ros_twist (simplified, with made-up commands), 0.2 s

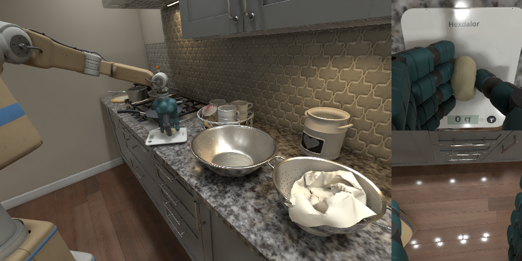R 647 -250 198, 39 23 -89, 65 -76 9, 156, tips 0 -96 181, 43 93 184, 14 93 184, -14 93 184, -43 93 184. L 306 664 51, 4 -1 -100, 22 -98 1, 22, tips 0 35 180, 43 -13 183, 14 -13 183, -14 -13 183, -43 -13 183. Camera 633 -219 479, -18 88 -44, 98 16 -8

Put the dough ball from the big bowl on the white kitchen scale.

right_twist: {linear: {x: 0.000, y: 0.000, z: 0.000}, angular: {x: 0.00, y: 0.00, z: 0.00}}
right_gripper: {position: 0.156}
right_thumb: {thumb_x: 0.000, thumb_y: 0.000, thumb_z: 0.000}
right_index: {index_x: 0.000, index_y: 0.000, index_z: 0.000}
right_middle: {middle_x: 0.000, middle_y: 0.000, middle_z: 0.000}
right_ring: {ring_x: 0.000, ring_y: 0.000, ring_z: 0.000}
right_little: {little_x: 0.000, little_y: 0.000, little_z: 0.000}
left_twist: {linear: {x: -0.003, y: 0.001, z: -0.013}, angular: {x: 0.00, y: 0.00, z: 0.00}}
left_gripper: {position: 0.007}
left_thumb: {thumb_x: 0.000, thumb_y: 0.000, thumb_z: 0.000}
left_index: {index_x: 0.000, index_y: 0.000, index_z: 0.000}
left_middle: {middle_x: 0.000, middle_y: 0.000, middle_z: 0.000}
left_ring: {ring_x: 0.000, ring_y: 0.000, ring_z: 0.000}
left_little: {little_x: 0.000, little_y: 0.000, little_z: 0.000}
